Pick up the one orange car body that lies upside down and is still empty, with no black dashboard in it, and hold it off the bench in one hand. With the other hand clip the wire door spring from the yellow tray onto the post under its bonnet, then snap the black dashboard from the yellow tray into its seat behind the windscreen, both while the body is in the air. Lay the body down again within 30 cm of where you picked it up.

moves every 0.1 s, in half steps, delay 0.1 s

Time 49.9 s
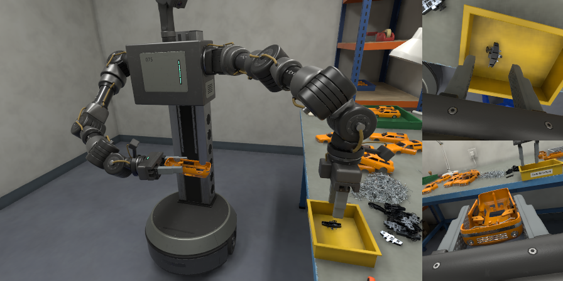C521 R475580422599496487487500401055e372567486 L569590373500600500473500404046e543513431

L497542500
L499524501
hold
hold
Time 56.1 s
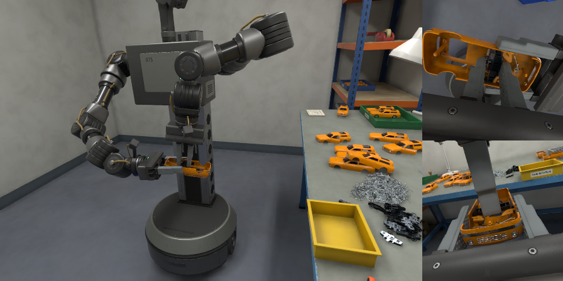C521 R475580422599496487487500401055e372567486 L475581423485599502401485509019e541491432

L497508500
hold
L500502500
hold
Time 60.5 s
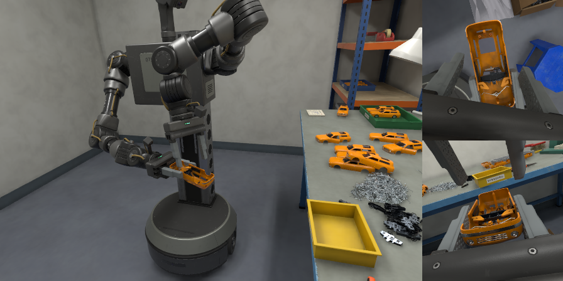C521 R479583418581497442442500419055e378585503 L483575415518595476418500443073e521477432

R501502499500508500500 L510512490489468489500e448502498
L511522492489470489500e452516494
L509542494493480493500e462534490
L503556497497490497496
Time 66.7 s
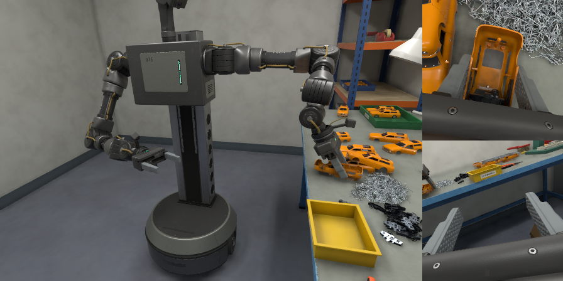C521 R461585432577497436436500423084e362591520 L605598429547584471447501415055e605513494

hold
hold
L500492500
L500460500
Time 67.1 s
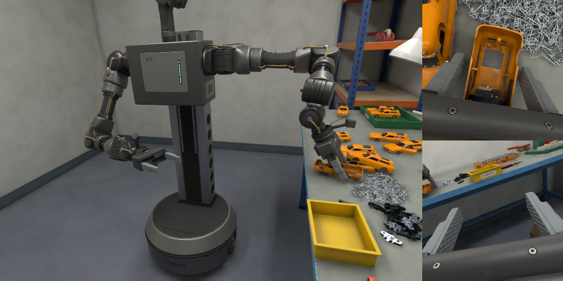C521 R461585432577497436436500423084e362591520 L605598429547584471447501415073e605513494

L499430501500500500507
L499434501
Re501500499 L500454500e501486504
Re501500499 L500468500500498500500e499476499
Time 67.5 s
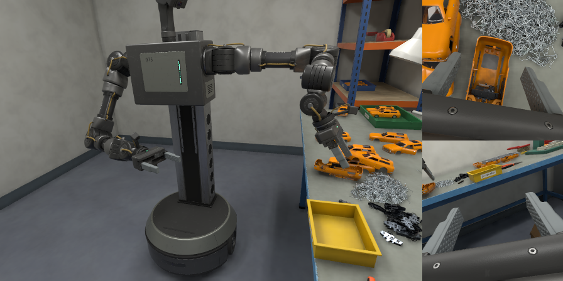C521 R461584433577497436436500423084e362591520 L605586429547584471447500415080e605513496

Re500500500 L500472500e500468497
Re500500500 L500470500e499468499
Re500500500 L500470500e499466499
L500470500e497468500
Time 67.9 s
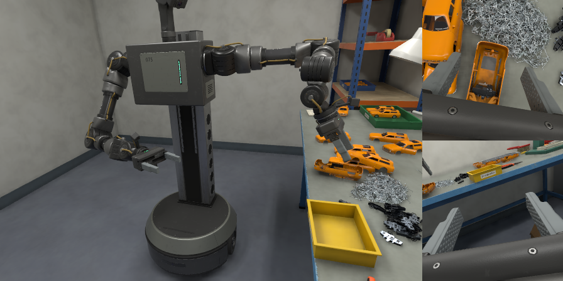C521 R461585432577497436436500423084e362591520 L605580429547584471447500415080e605507496

L500476500e499476501
Le500488503
L500496500
hold
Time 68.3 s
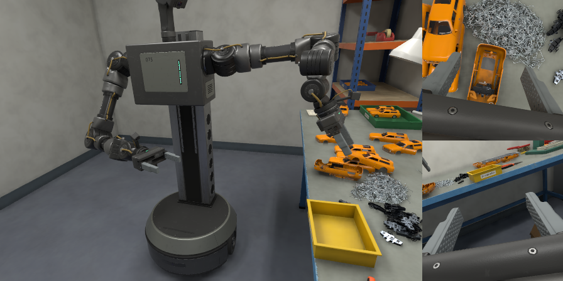C521 R461584433577497436436500423084e362591520 L605576429547584471447500415080e605502496

hold
hold
hold
hold
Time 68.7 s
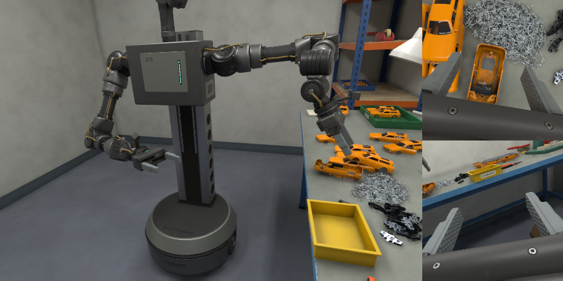C521 R461585432577497436436500423084e362591520 L605576429547584471447501415080e605502495

hold
hold
hold
hold
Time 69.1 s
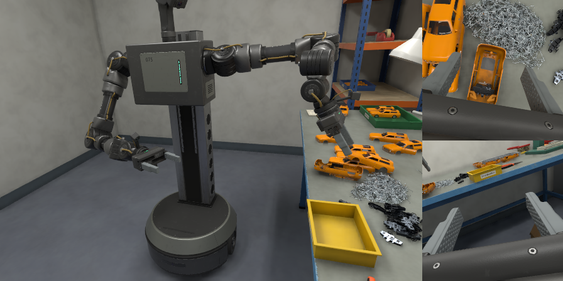C521 R461585432577497436436500423084e362591520 L605576429547584471447501415080e605502495

done
